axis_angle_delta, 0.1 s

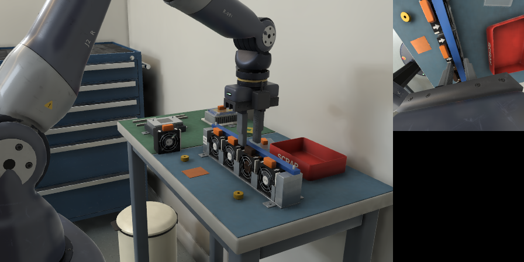R 571 -30 85, -1 0 -100, 95 -31 -1, 27. Base. Camera -90 -528 382, 67 67 -32, 71 -71 0

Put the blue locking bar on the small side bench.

position: 0.0 0.0 -0.6; rotation: -0.71 -0.70 0.00 0.2
base: 0.0 0.0 0.0
